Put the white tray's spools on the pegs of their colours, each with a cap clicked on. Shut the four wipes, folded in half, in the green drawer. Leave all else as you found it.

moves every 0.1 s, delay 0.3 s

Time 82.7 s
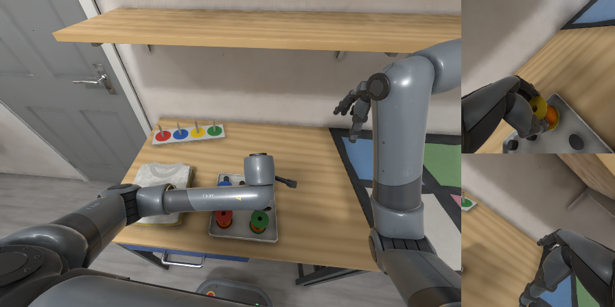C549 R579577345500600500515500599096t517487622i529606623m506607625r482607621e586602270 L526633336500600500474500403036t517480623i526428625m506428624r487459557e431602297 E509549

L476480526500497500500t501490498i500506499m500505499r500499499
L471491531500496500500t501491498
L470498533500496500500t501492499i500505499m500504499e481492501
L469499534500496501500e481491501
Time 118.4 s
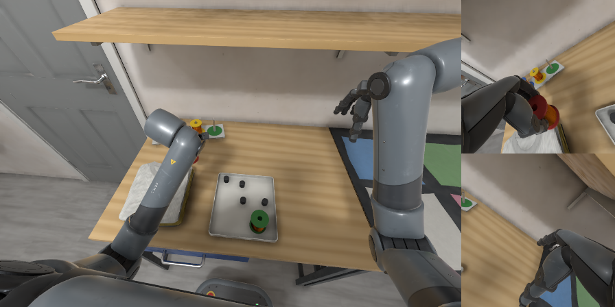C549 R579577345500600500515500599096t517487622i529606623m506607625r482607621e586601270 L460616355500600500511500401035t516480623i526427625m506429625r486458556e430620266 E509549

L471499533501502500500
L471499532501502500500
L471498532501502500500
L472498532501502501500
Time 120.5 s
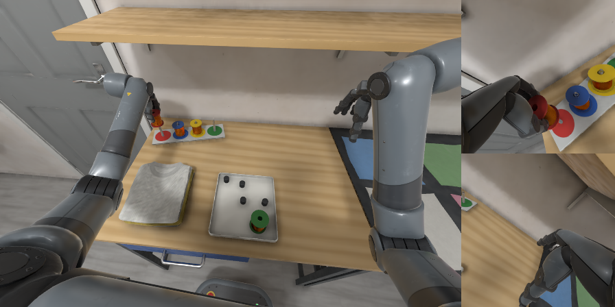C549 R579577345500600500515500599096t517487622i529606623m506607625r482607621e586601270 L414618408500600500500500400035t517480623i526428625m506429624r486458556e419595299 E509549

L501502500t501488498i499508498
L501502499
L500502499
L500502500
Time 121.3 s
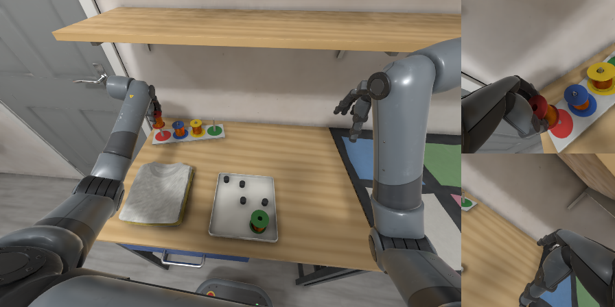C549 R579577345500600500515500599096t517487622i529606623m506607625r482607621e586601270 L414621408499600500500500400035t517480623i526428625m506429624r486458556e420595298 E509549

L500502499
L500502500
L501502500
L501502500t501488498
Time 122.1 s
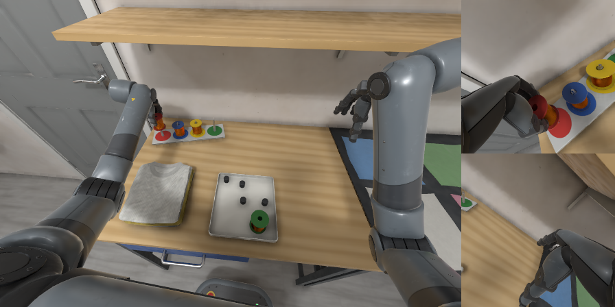C549 R579577345500600500515500599096t517487622i529606623m506607625r482607621e586601270 L414624408499600500500500400035t517480623i526428625m506429624r486458556e420596298 E509549

L500504500
L500504499
L500504499
L500504500
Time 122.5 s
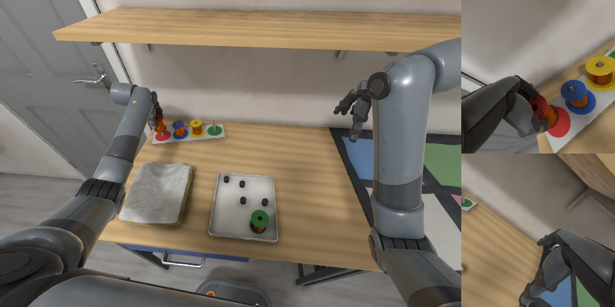C549 R579577345500600500515500599096t517487622i529606623m506607625r482607621e586601270 L414627408499600500500500400035t517480623i526428625m506429624r486458556e420597297 E509549

L500504500
L501504500
L500505500
L500505500
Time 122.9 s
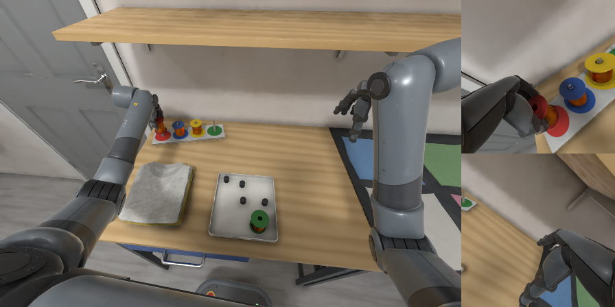C549 R579577345500600500515500599096t517487622i529606623m506607625r482607621e586601270 L414629408499600500500500400035t517480623i526428625m506429624r486458556e420597297 E509549

L500504500
L500505500
L500505500t501486497
L500505500
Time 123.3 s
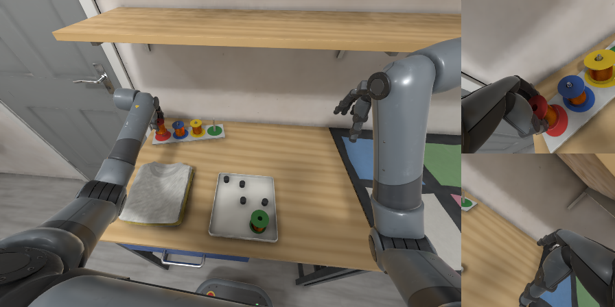C549 R579577345500600500515500599096t517487622i529606623m506607625r482607621e586601270 L414631408499600500500500400035t517480623i526428625m506429624r486458556e421598297 E509549

L500504500
L501505500t501485497
L501505500t501484497i499510498m500507498
L500504500
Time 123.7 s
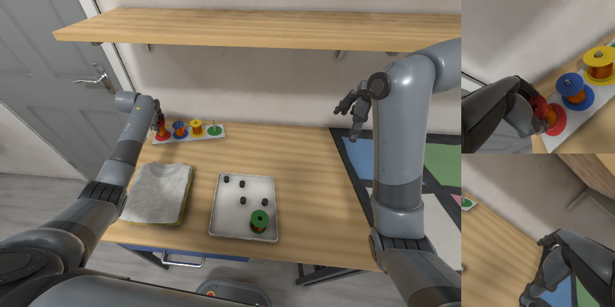C549 R579577345500600500515500599096t517487622i529606623m506607625r482607621e586601270 L414634408499600500500500400035t517480623i526428624m506429624r486458556e421598296 E509549

L500502501t502484497
L500501501
L500499500
hold
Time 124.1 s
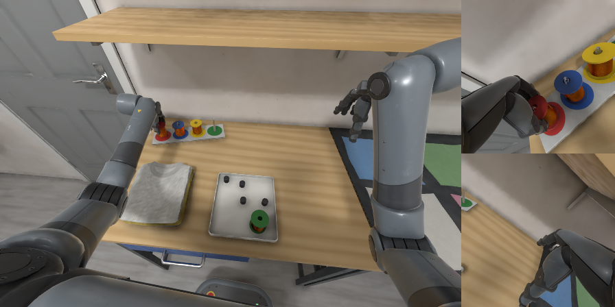C549 R579577345500600500515500599096t517487622i529606623m506607625r482607621e586601270 L414636408499600500500500400035t516480623i526428624m506429624r486458556e421599296 E509549

hold
hold
hold
hold
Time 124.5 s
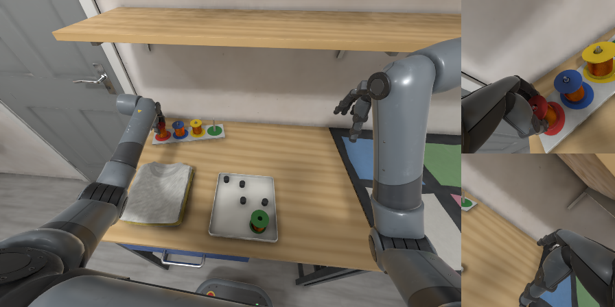C549 R579577345500600500515500599096t517487622i529606623m506607625r482607621e586601270 L414636408499600500500500400035t516480623i526428625m506429624r486458556e421599296 E509549

Lt501489499i500507499m500505499
L501499501t500496500i500502500m500502500
Lt500501500i500499500m500499500
hold
Lt500501500i500498500m500498500
Lt500501500i500497500m500497500
Lt500504500i501493500m500493500r500501502
Lt501511500i501488500m500487500r500501505
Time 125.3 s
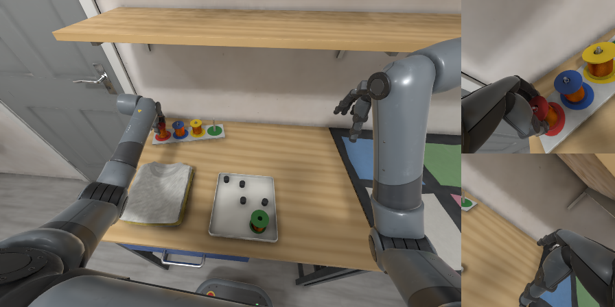C549 R579577345500600500515500599096t517487622i529606623m506607625r482607621e586601270 L414636408499600500500500400039t516483623i526427625m506428624r486458556e421599296 E509549

Lt501515499i501487500m500486500r500501505
Lt501511500r500501505
Lt500503500r500501505
Lr500501505
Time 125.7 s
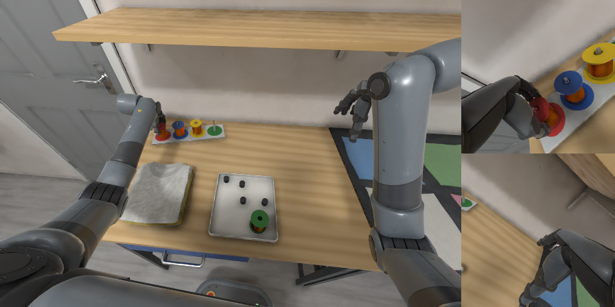C549 R579577345500600500515500599096t517487622i529606623m506607625r482607621e586601270 L414636409499600501500501400051t516488624i527420625m506421624r487458558e421599296 E509549

hold
hold
L499491499i500499500m500499500
L500480498t500501500i500498500m500498500
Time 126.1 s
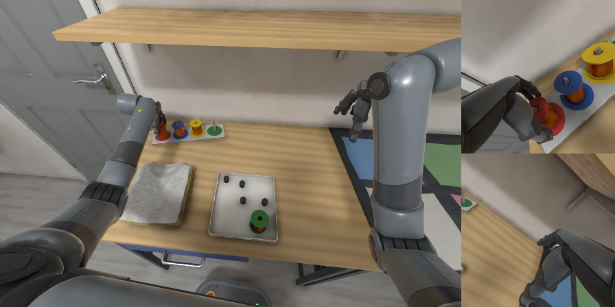C549 R579577345500600500515500599096t517487622i529606623m506607625r482607621e586601270 L414636408499600500500500400069t517497623i527411625m506412624r487460565e421599296 E509549

L501468496
L505463492m500498500
L515472483
L525487474499501500500
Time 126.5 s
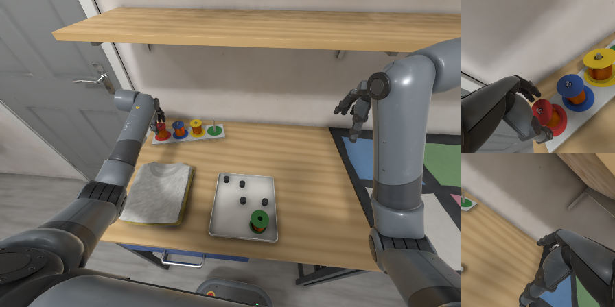C549 R579577345500600500515500599096t517487622i529606623m506607625r482607621e586601270 L415630408499600500500500400070t517497623i528410625m506410624r487460566e421598296 E509549

L530496469499502500500
L531499468
L532501467499502499500
L532501468
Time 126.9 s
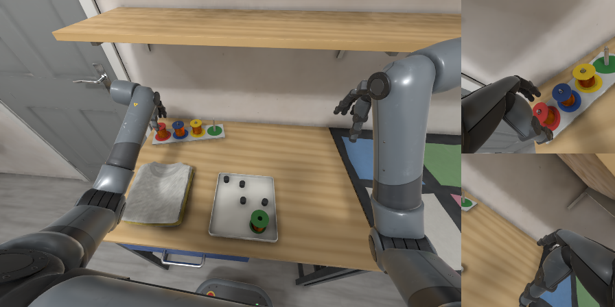C549 R579577345500600500515500599096t517487622i529606623m506607625r482607621e586601270 L422620400499600501499501400071t517497623i528409625m506409624r487460566e420601293 E509549

L532501468
L533501468499501500500
L533501468499502500500
L532501468500502500500
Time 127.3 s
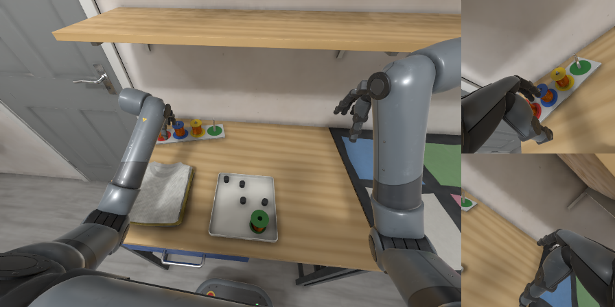C549 R579577345500600500515500599096t517487622i529606623m506607625r482607621e586601270 L435620386500600500497500400071t517497623i528409625m506409624r487460566e422610284 E509549

L531501468
L532501468499502500500
L532501468
L532501469499502499500
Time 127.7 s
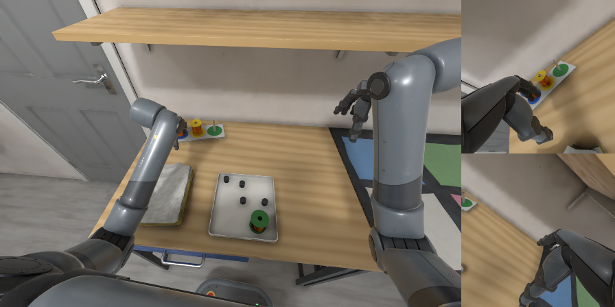C549 R579577345500600500515500599096t517487622i529606623m506607625r482607621e586601270 L449620373499600501495501400071t517497623i528409625m506409624r487460566e425616275 E509549

L532500469
L531500468499502500500
L531500468
L532500469
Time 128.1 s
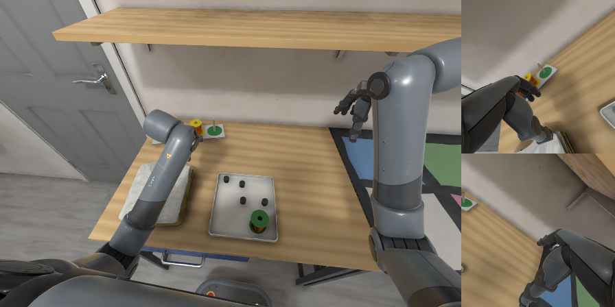C549 R579577345500600500515500599096t517487622i529606623m506607625r482607621e586601270 L463621359500600500493500400071t517497623i528409625m506409624r487460566e429620267 E509549

L532500469500501499500
L531500469500502499500e504503489
L531500469499502500500e500501494
L531500469499502500500e497500499
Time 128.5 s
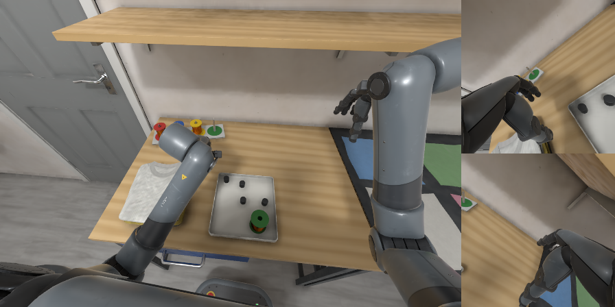C549 R579577345500600500515500599096t517487622i529606623m506607625r482607621e586601270 L476621345500600500491500400071t517497623i528409625m506409624r487460566e433622260 E509549

L531500469e501500498
L531501469499501500500e507502496
L532500469499502500500
L532500469
